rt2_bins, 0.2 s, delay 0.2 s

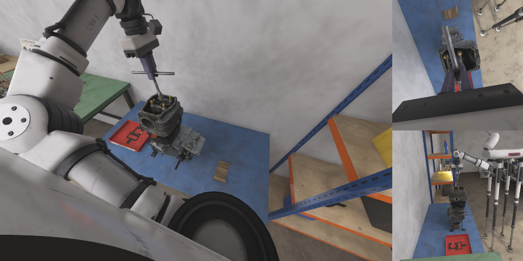R 604 333 570, 0 -13 -99, -100 0 0, 13. Base. Head 21 50. Camera 242 28 795, 60 23 -77, 36 -93 0

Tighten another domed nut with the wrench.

0 128 128 128 127 128 127 255 128 128 128 128 128
